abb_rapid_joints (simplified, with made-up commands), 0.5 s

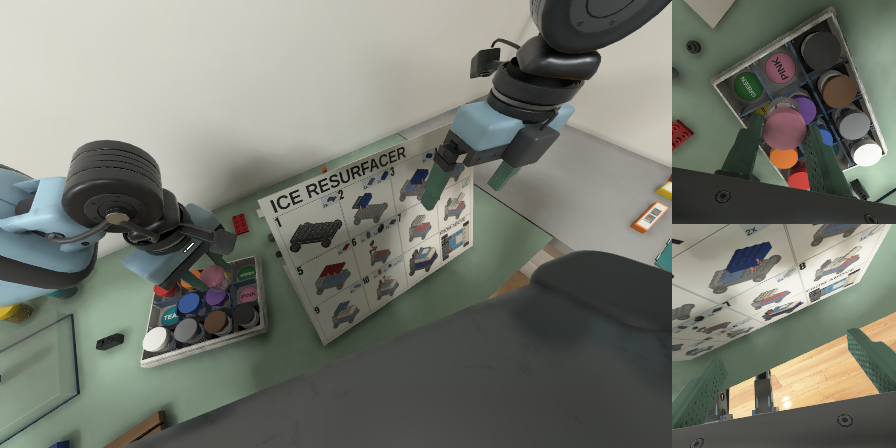R joints 16 131 29 131 126 -72 51, 366 -280 244, 0 0 -100, 0 -100 0, 110. L joints 110 36 -77 119 -96 100 126, 435 131 110, 1 1 -100, -71 70 0, 37. Torso joints 345. Base. Camera 205 -24 477, 57 -20 -80, -33 -95 0
T_ROB_R: MoveAbsJ [16.3,130.6,29.4,130.7,126.4,-72.1,50.8], v10, fine, tool0;
T_ROB_R: g_MoveTo 110.0;
T_ROB_L: MoveAbsJ [110.4,36.1,-77.3,118.7,-95.5,100.1,126.3], v10, fine, tool0;
T_ROB_L: g_MoveTo 36.7;
Set_torso [345.3];
Set_base [0.0,0.0,0.0];

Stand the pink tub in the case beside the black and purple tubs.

T_ROB_R: MoveAbsJ [16.4,130.6,29.4,130.6,126.4,-72.1,50.8], v10, fine, tool0;
T_ROB_L: MoveAbsJ [110.4,31.1,-78.6,119.0,-96.0,99.8,129.2], v80, fine, tool0;
T_ROB_L: g_MoveTo 31.8;
Set_torso [344.3];
Set_base [0.1,-0.1,0.0];
